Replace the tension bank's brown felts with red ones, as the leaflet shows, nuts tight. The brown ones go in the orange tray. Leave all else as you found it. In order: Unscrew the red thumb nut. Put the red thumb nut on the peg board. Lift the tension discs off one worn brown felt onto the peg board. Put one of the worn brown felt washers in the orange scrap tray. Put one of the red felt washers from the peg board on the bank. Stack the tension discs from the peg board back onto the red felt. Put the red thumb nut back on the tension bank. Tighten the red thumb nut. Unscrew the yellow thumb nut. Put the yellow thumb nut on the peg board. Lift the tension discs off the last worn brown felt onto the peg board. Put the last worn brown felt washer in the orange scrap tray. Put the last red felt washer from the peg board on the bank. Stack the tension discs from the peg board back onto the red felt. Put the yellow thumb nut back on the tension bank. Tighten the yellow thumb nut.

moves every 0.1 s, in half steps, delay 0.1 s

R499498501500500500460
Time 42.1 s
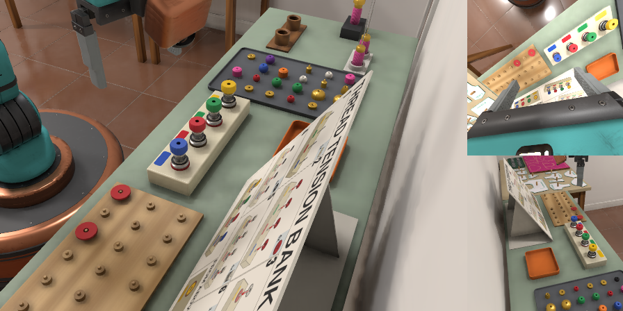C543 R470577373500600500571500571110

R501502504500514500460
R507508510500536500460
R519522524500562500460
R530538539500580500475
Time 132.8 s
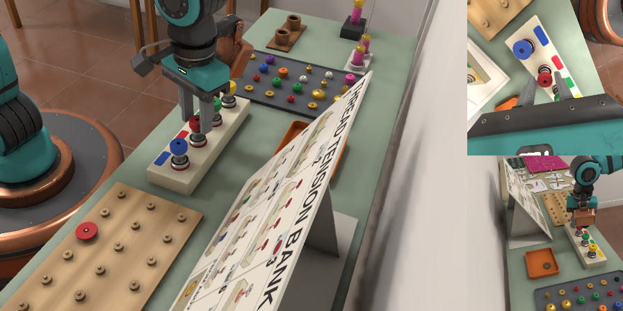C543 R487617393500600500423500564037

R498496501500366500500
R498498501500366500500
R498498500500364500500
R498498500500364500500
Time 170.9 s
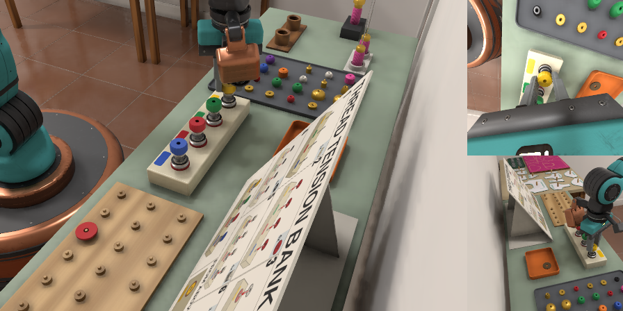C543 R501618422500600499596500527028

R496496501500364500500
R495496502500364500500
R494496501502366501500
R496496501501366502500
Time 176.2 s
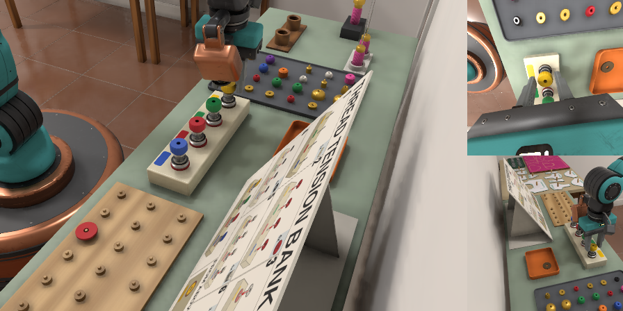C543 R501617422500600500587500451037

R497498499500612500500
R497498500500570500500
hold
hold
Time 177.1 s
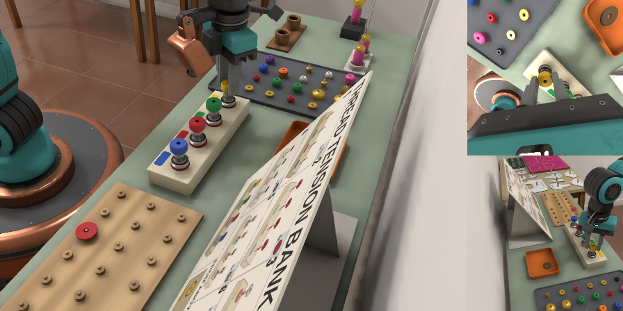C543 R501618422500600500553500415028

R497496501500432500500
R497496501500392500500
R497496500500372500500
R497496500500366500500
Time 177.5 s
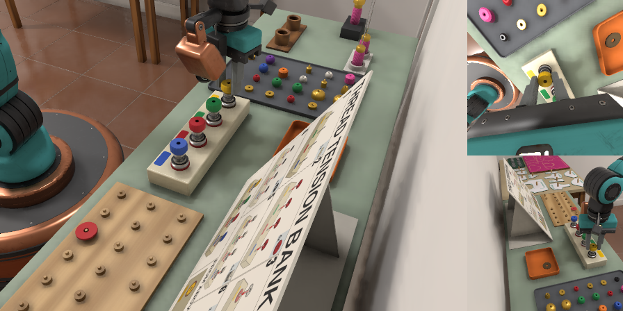C543 R501617422500600500582500442028

R497496499500366500500
R498496501500364500500
R496496500500366500500
R496496500500364500500
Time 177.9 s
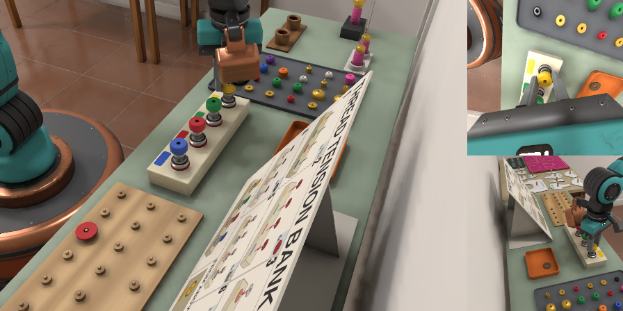C543 R501617422500600500598500517028

R496496501500366500500
R496496500500364500500
R497496500500366500500
R496496501500364500500
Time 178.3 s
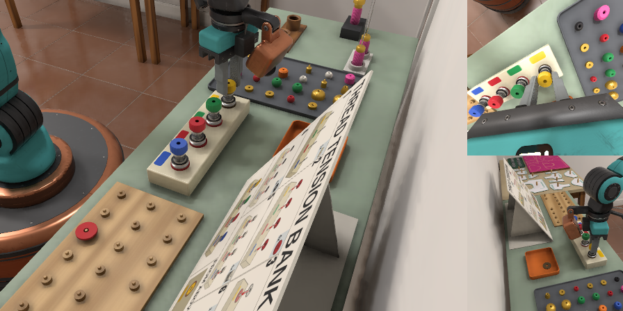C543 R501617422500600500556500583028

R496496500500366500500
R496496499500364500500
R496496500500366500500
R496496500500364500500
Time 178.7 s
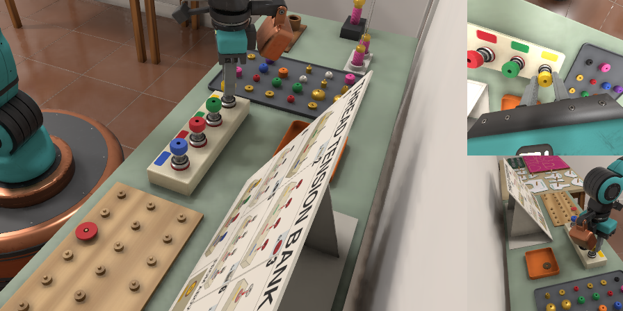C543 R501617422500600500481500598028

R496496499500366500500
R496496500500364500500
R496496499500366500500
R496496498500364500500
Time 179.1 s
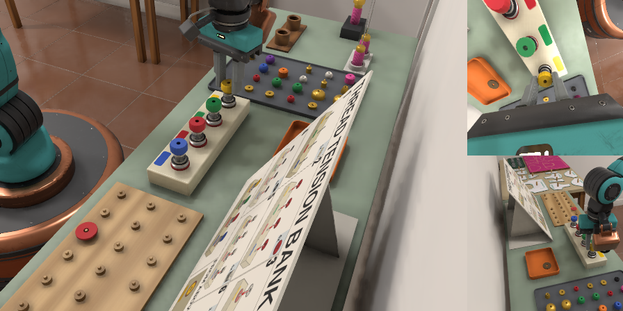C543 R501617422500600500411500546028

R497496499500364500500
R498496499500364500500
R496496498500366500500
R496496500500366500500
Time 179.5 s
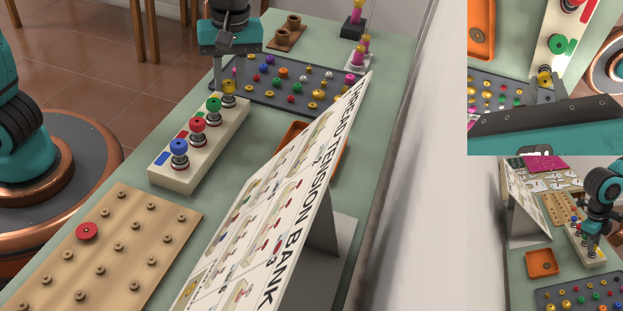C543 R501617422500600500402500478028

R496496499500366500500
R498496499500388500500
R498496499500430500500
R497496500
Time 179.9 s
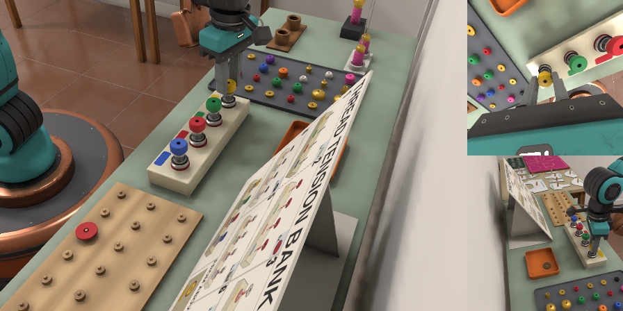C543 R501617422500600500445500417028

hold
hold
hold
R497496499500500500515
R497496499500500500509
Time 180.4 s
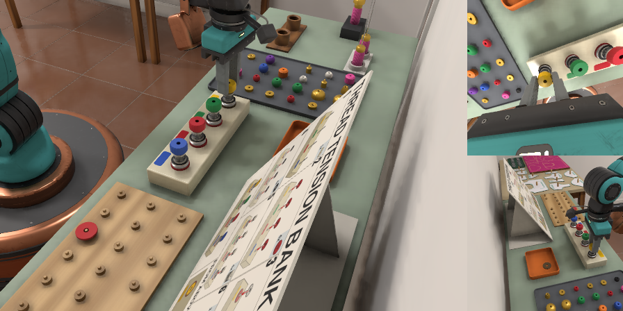C543 R501617422500600500447500415028

hold
hold
R497498499499524498500
R497498499499566498500
R497498499499606498500
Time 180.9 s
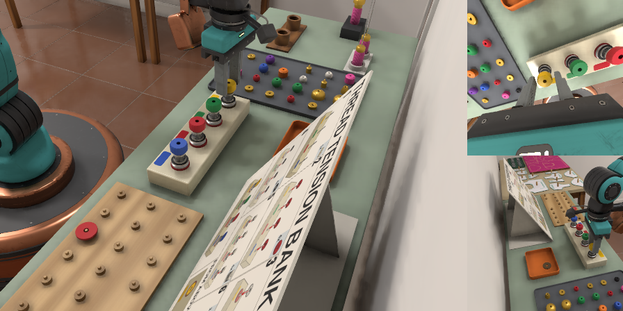C543 R501617422500600500442500418037

R498498501500628500500
R497498500500634500500
R497498501501636498500
R498496499501636498500
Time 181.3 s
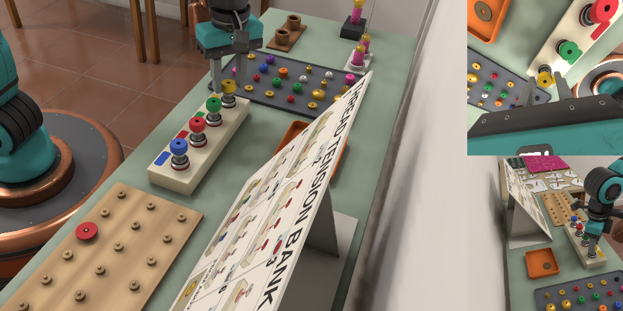C543 R501617422500600499405499468037

R498496500500636498500
R498496500500636500500
R496498501500634500500
R496498500500634500500
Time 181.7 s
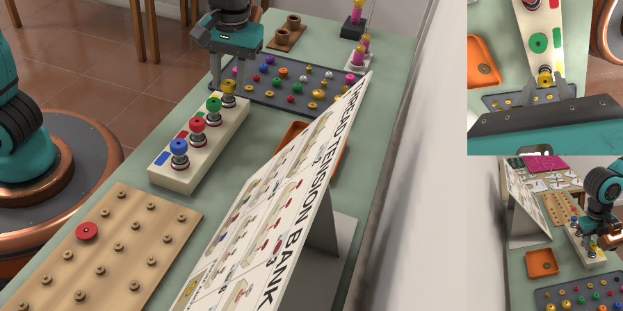C543 R501617422500600500411500545037

R497498500500634497500
R497496500500636497500
R497496501499636497500
R497496501500636500500
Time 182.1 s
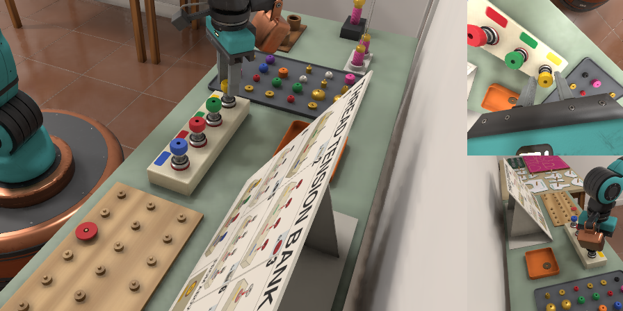C543 R501617422500600500470500595037

R498498500500634500500
R498498500500634500500
R498498501500634500500
R498498501500634500500
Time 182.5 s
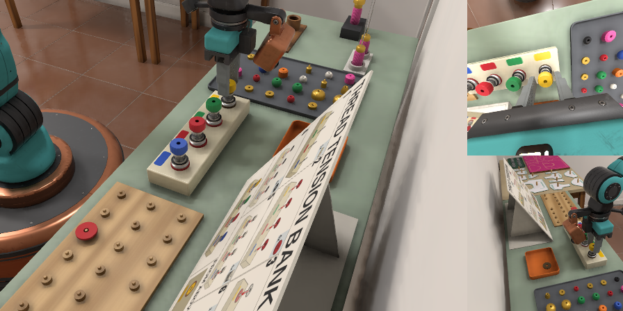C543 R501617422500600500547500588037

R497498500500636500500
R497498500498636499500
R497496501498636499500
R498496501500634500500
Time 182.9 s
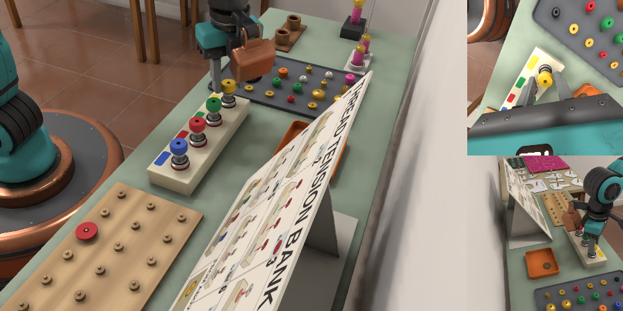C543 R501617422500600500596500528037

R498498500500634500500
R498498498500634500500
R497498499500634500500
R498496501500612500500
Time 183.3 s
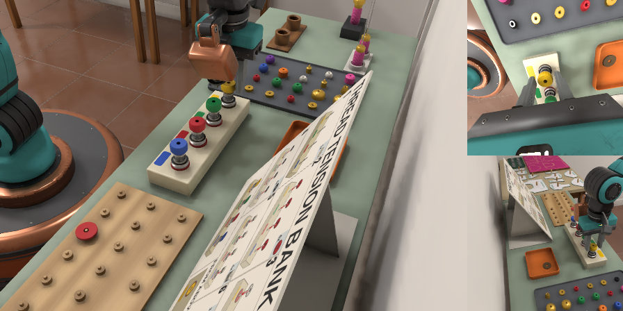C543 R501617422500600499582499443037

R497498500500570500500
hold
hold
R497496501500500500485
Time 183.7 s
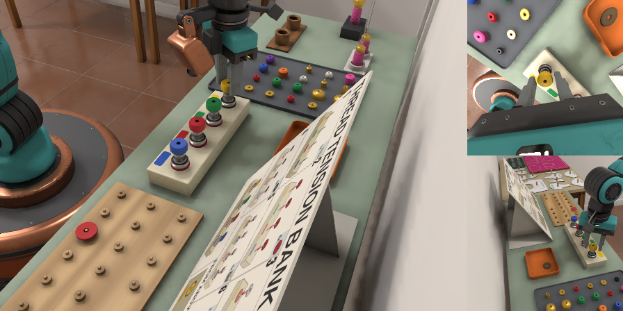C543 R501617422500600499553499415037

hold
hold
hold
R497496501500476500500
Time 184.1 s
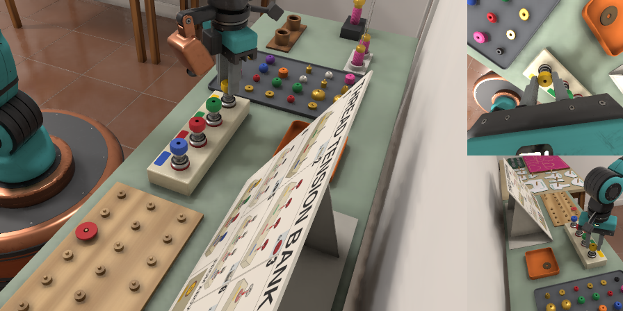C543 R501617422500600499553499415028

R497496501500434500493
R497496501500392500504
R497496500500372500500
R497496500500366500500
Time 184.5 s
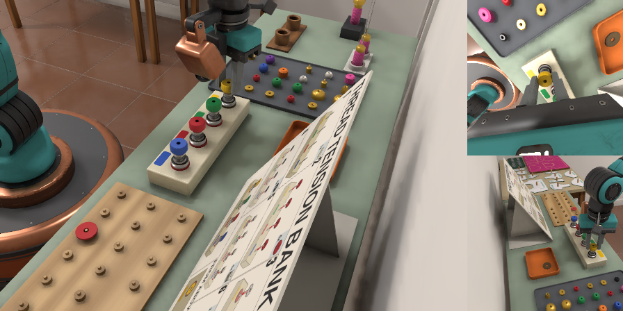C543 R501617422500600499587499450028

R498496501500364500500
R498496501501364502500
R496496501500364502500
R496496502500364500500
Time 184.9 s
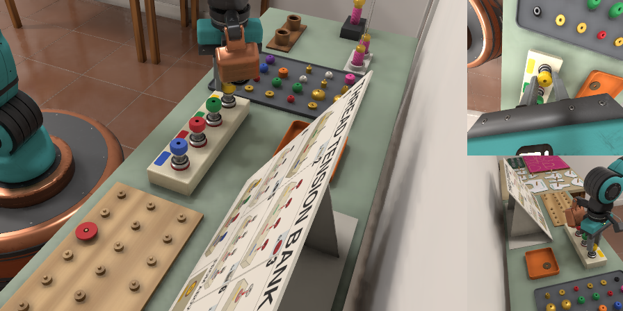C543 R501617422500600500596500527028

R496496501500364500500
R497496501500366500500
R496496502500366500500
R496496501500366500500
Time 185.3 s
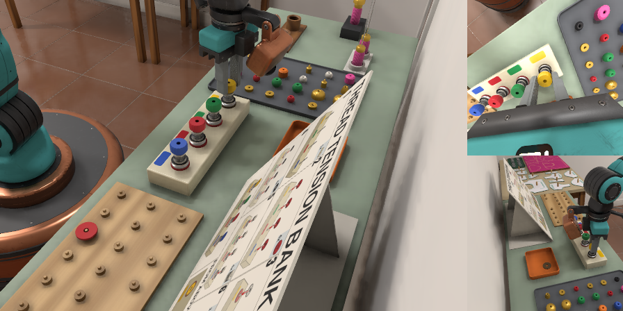C543 R501617422500600500557500582028

R496496500500364500500
R496496499501364502500
R496496500500364502500
R496496500500366502500
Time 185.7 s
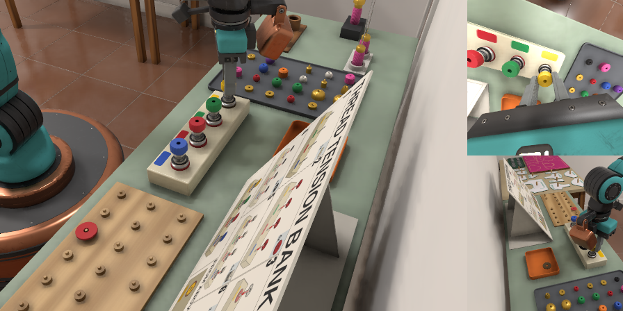C543 R501617422500600500481500598028

R496496499500366500500
R496496500500366500500
R496496499500364500500
R496496498498364501500
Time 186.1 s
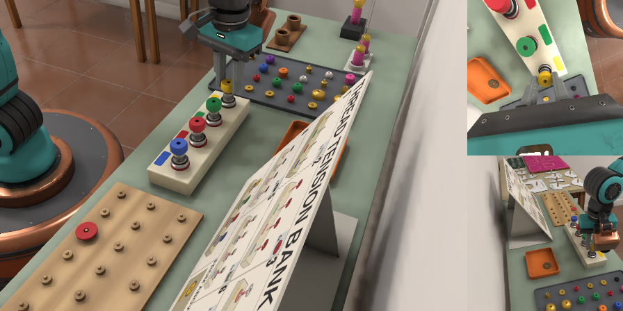C543 R501617422500600500417500555028

R496496497498364501500
R496496499498366501500
R496496498500366500500
R496496498500366500500
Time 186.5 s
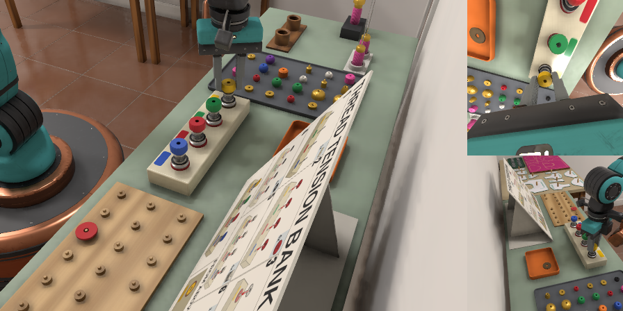C543 R501617422500600500402500479028

R496496499500364500500
R498496499500388500500
R498496499500430500500
hold
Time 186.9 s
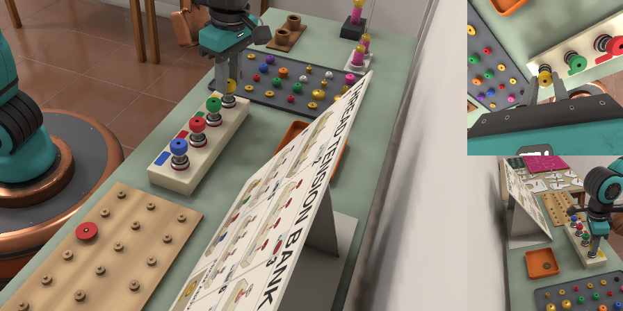C543 R501617422500600500445500417028

hold
hold
hold
R497496499499502498514
R497496499499502498509
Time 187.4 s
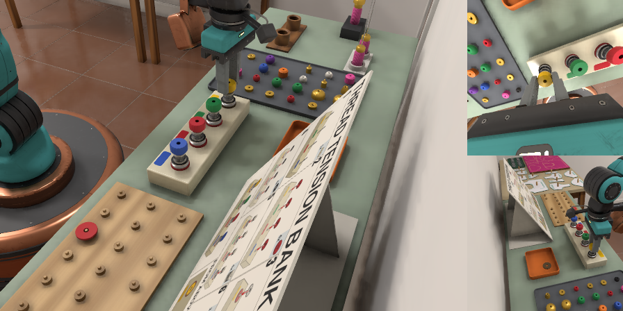C543 R501617422500600500448500415028

hold
R497498499500500500500
R497498499500524500500
R497498499500566500500
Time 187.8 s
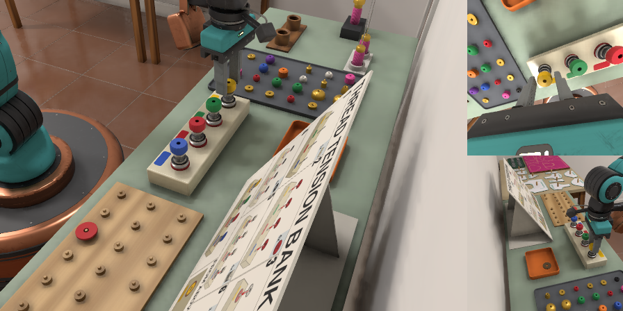C543 R501617422500600500447500415037

R498498501500606500500
R498498501500628500500
R497498500500634500500
R498496499500636500500
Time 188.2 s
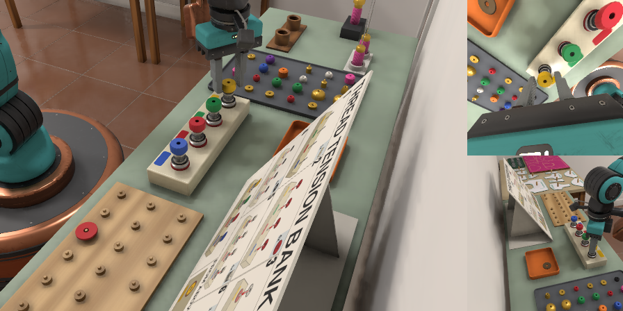C543 R501617422500600499405500468037

R498496499501636498500
R498496500500634498500
R498498500500634498500
R496498501500634500500
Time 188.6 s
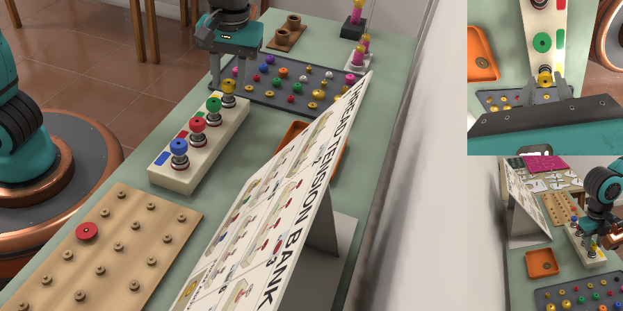C543 R501617422500600500407500536037

R497498499500636500500
R497498500500636500500
R497496500498636499500
R497496501499634497500
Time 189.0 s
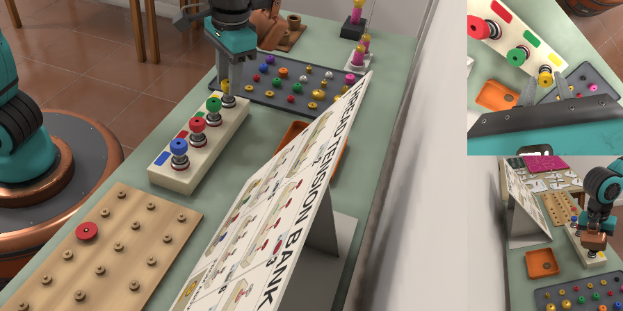C543 R501617422499600500461500592037

R497496501499634497500
R498498500500634498500
R498498500500636500500
R498498501500636500500
